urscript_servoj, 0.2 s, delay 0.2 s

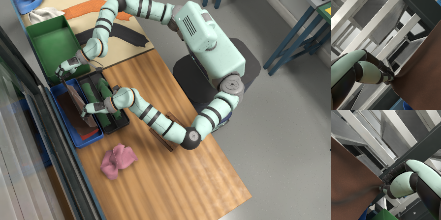R joints 116 64 -79 91 56 -67 93, 774 -168 960, 55 -1 -84, 84 -1 55, 0, tips 13 39 102, 17 46 105, 4 45 103. L joints 108 48 -60 88 52 -73 83, 761 47 970, 56 -10 -82, -81 15 -57, 0, tips 13 -39 105, 18 -43 106, 3 -35 103. Torso joints 73. Base. Camera 741 506 1938, -27 -31 -91, -87 49 8
servoj([2.0236, 1.1086, -1.3769, 1.5876, 0.9782, -1.1653, 1.6207]) # right
rq_move(255) # right
set_thumb([0.013, 0.039, 0.102]) # right
set_index([0.017, 0.046, 0.105]) # right
set_middle([0.004, 0.045, 0.103]) # right
servoj([1.8795, 0.8332, -1.0483, 1.5327, 0.9142, -1.2737, 1.4510]) # left
rq_move(255) # left
set_thumb([0.013, -0.039, 0.105]) # left
set_index([0.018, -0.043, 0.106]) # left
set_middle([0.003, -0.035, 0.103]) # left
set_torso([0.073])
set_base([0.000, 0.000, 0.0000])

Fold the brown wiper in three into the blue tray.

servoj([2.0001, 1.0706, -1.3783, 1.5163, 0.9425, -1.1155, 1.5971]) # right
set_thumb([0.015, 0.053, 0.095]) # right
set_index([0.017, 0.033, 0.099]) # right
set_middle([0.004, 0.041, 0.102]) # right
servoj([1.8690, 0.8009, -1.0554, 1.4504, 0.8763, -1.2035, 1.4072]) # left
rq_move(254) # left
set_thumb([0.016, -0.060, 0.094]) # left
set_index([0.016, -0.025, 0.097]) # left
set_middle([0.004, -0.031, 0.101]) # left
